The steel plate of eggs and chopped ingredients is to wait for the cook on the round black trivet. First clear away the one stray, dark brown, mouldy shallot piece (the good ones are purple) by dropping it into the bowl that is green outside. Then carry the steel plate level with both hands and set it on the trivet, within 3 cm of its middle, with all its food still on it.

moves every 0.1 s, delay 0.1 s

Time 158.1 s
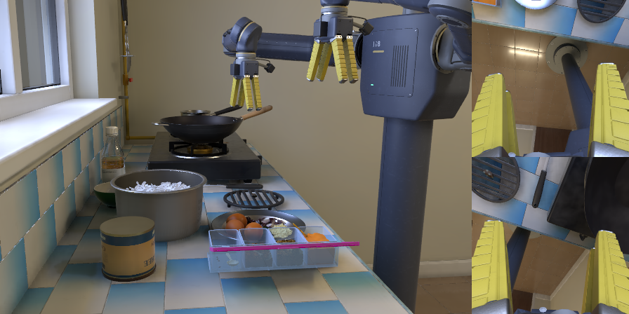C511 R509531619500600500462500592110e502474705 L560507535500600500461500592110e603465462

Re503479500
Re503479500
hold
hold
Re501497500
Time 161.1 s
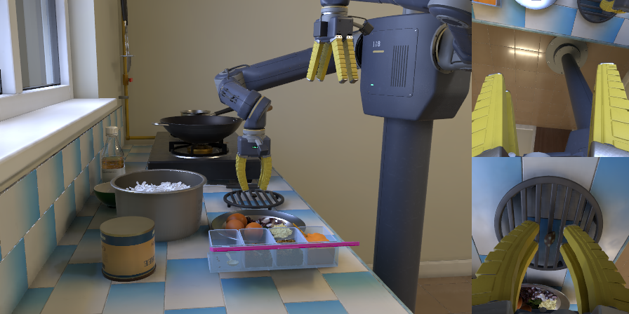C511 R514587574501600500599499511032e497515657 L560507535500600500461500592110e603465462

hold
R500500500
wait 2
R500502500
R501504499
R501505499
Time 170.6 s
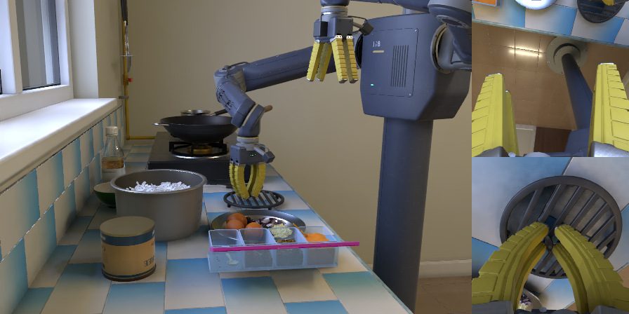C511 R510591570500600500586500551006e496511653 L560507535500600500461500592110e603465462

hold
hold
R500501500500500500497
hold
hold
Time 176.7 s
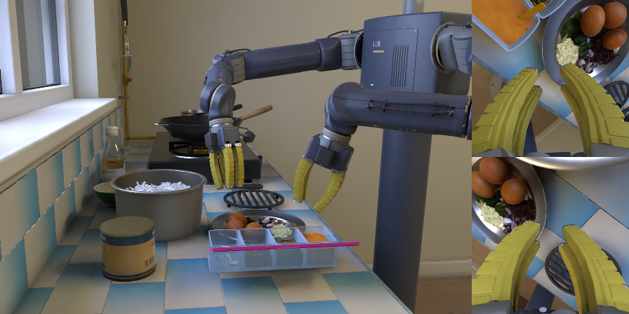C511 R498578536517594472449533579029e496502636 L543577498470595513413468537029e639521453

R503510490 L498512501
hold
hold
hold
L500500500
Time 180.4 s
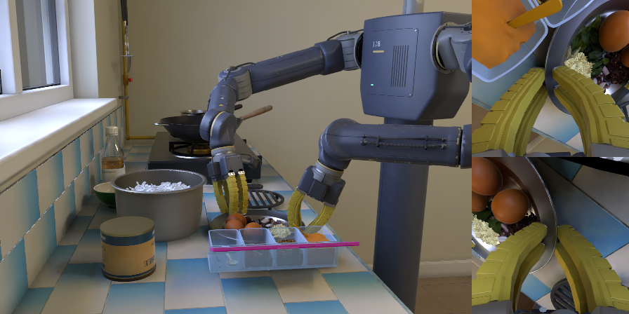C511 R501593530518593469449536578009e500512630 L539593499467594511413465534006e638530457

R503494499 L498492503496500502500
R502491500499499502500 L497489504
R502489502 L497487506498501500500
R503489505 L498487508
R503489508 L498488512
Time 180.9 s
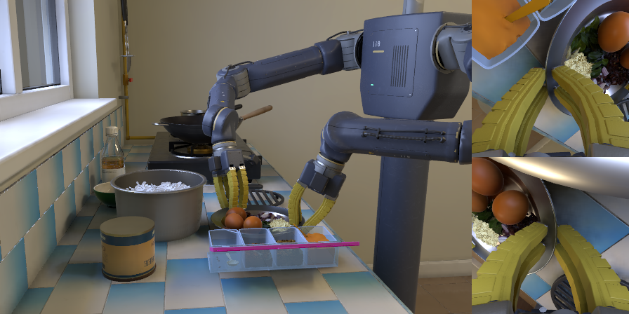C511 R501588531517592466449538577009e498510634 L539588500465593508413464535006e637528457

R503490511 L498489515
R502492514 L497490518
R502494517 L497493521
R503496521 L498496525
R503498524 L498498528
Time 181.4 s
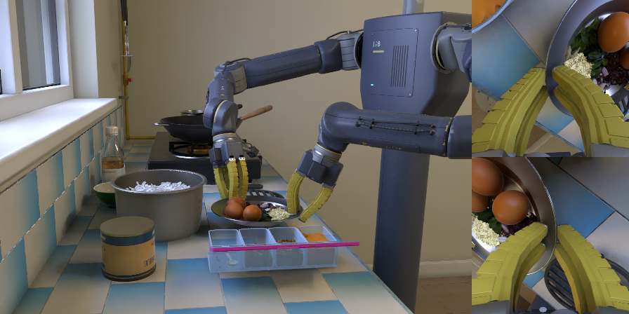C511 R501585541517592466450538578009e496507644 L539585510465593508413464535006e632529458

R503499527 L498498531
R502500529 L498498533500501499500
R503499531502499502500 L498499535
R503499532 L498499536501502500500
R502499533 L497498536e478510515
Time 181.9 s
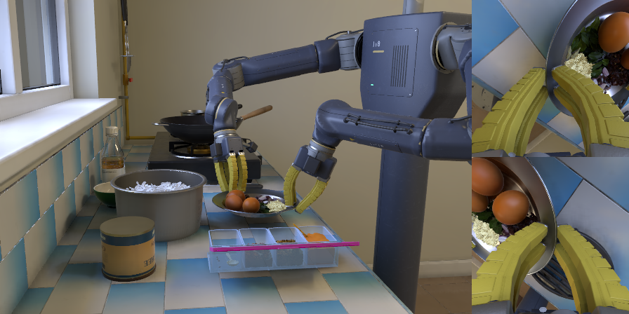C511 R500585557516593466449537578009e494506660 L539585526465593509413464534006e623532463

R502500533502498501500 L498498537
R502500533 L498499537500501499500
R503499532 L498499536
R503499530 L498498534e473499515
R502499528 L498498532500501500500e473493512
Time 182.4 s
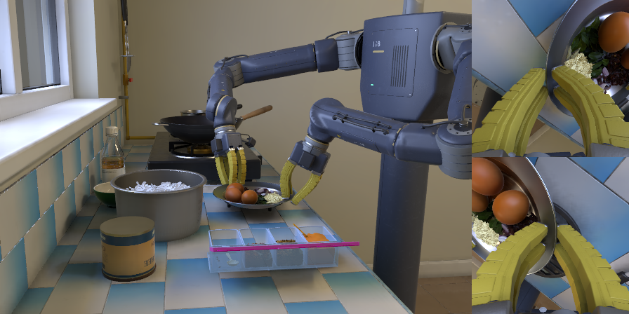C511 R500584575517593467449537578009e495503677 L538585544465593509413464534005e612536471

R503500525502499502500 L497498529e473488510
R503500523 L497498527e474488510
R502500519 L497499523e478491511
R502501516 L498500520e480492510
R502503512 L497501516e483491508
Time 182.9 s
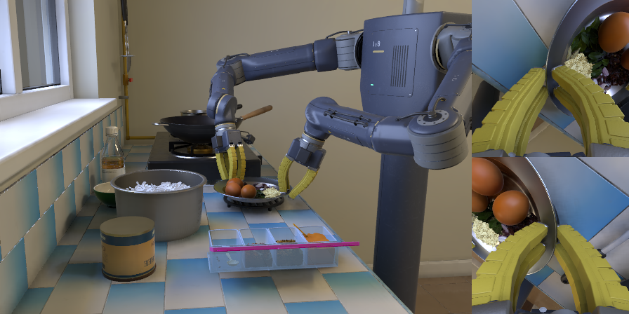C511 R500585587516593468449536578009e497502688 L538585556465593510413463534005e601532475

R503504510 L498502513e485492507
R503504506 L498502510
R502505504 L498502507
R502505502501498500500 L498503505500501499500
R502505501502499499500 L499503503501501498500
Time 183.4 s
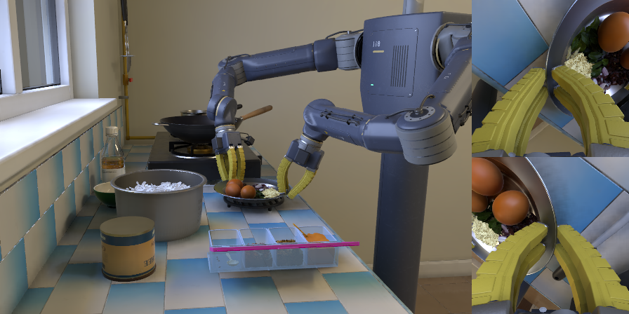C511 R500587591517593468450536578008e498503691 L538588561465593510413464533005e598532477

R502504500 L499501501501501497500
R501503499503499500500 L499500500501501497500
L499500501
R501501499
hold
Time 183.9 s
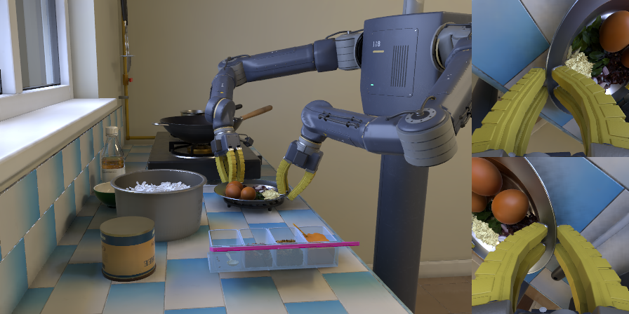C511 R500588592519593469450536579008e498503690 L538588561468594513412465533005e598532477

hold
hold
hold
hold
hold
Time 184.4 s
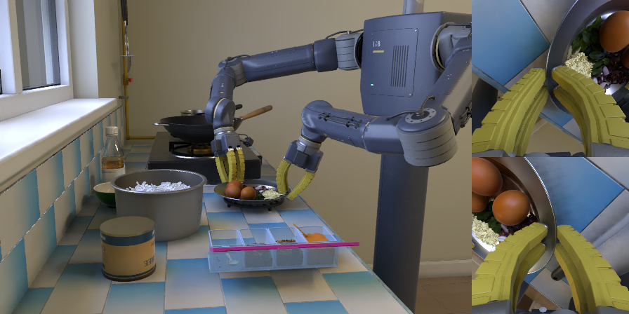C511 R500588592519593469450536579008e498503690 L538588561468594513412465533005e598532477

hold
hold
hold
R501501500502499501520 L499500500500501499522
hold
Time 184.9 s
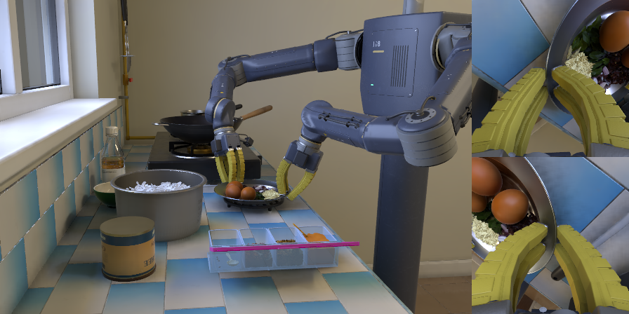C511 R500588592519593470450536579008e498503690 L538588561468594513413465534005e599532477

hold
R501501499
hold
hold
hold
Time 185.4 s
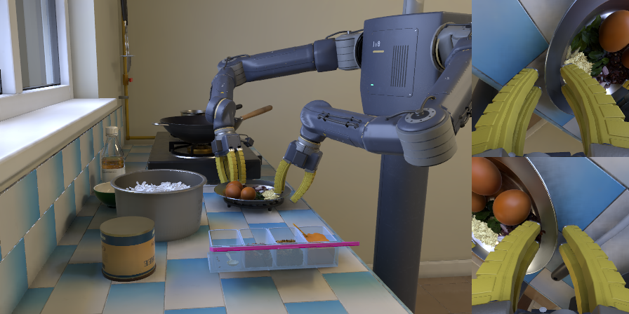C511 R500589591518594471449534579029e498503689 L538588561468594513412466534029e598532477

hold
R500499501 L500499500
R499497502 L502497500
R498494503 L503494499
R497487504 L505487497
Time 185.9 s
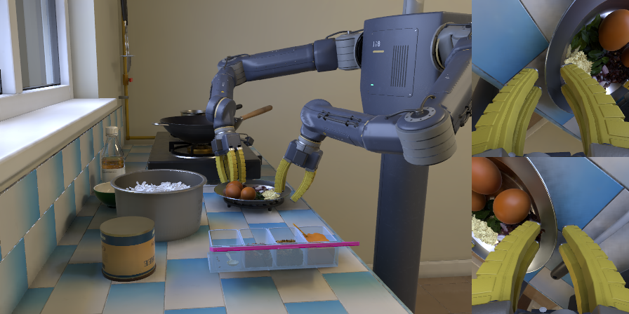C511 R500587592518594471449534579029e498502690 L539587561468594513412466534029e598531477

R497478505501500500515 L505478498499500499515
R497468504504500502500 L505469499498500496500
R498465503507500504537 L504465499497500492537
R499466502508500505500 L502465499496500491500
R500471501508500504500 L500471500496500491500
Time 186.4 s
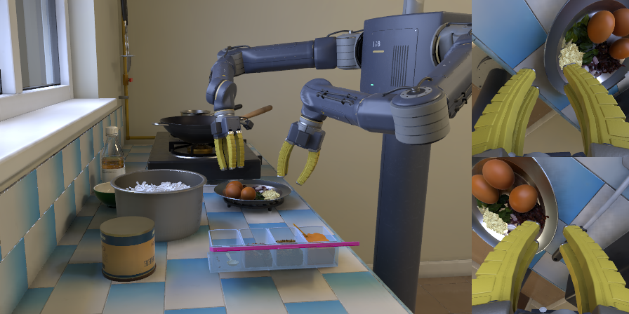C511 R499572594513597478448525581043e497491690 L541571560476597509410475535050e591517476

R500480500507500503500 L500480500497500493500
R500490500505500502500 L500489499498500495500
R500496500 L500496500
hold
hold
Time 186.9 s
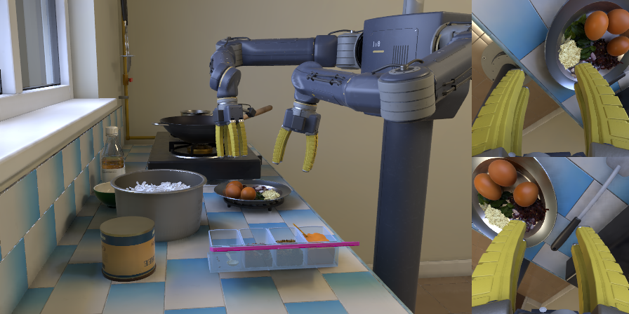C511 R498566594510598485447518583067e495485686 L541566560484598506408483536067e586511478

hold
hold
hold
hold
hold
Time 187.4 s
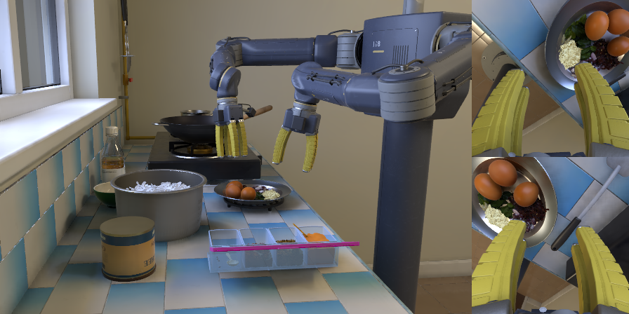C511 R499566594510598485447518583067e495485686 L541566560484598506408483536067e586511478

hold
hold
hold
hold
hold
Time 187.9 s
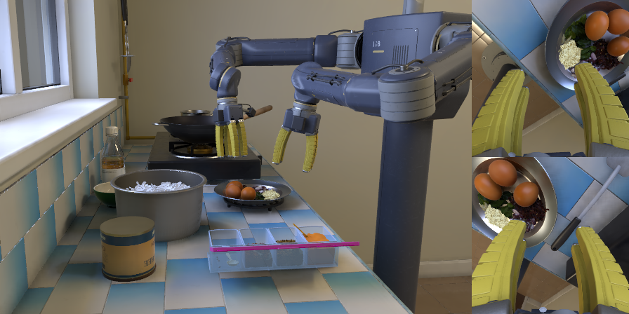C511 R499566594510598485447518583067e495485686 L541566560484598506408483536067e586511478

hold
hold
hold
hold
hold
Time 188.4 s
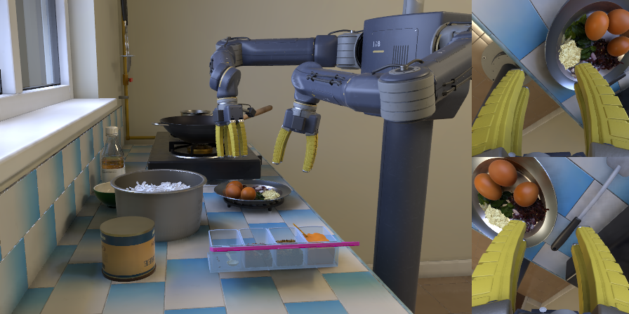C511 R499566594510598485447518583067e495485686 L541566560484598506408483536067e586511478

hold
hold
hold
hold
hold
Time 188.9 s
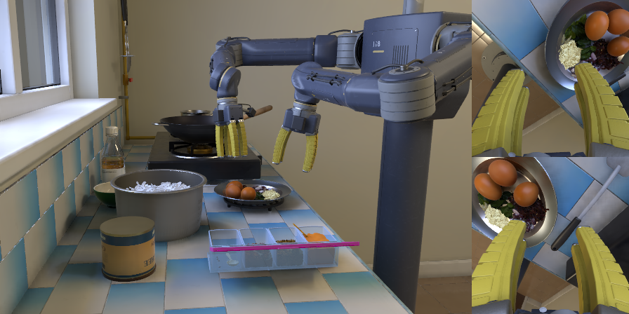C511 R499566594510598485447518583067e495485686 L541566560484598506408483536067e586511478

hold
hold
hold
hold
hold
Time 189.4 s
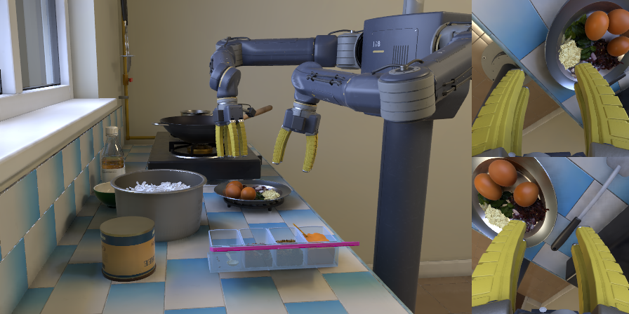C511 R499566594510598485447518583067e495485686 L541566560484598506408483536067e586511478

done
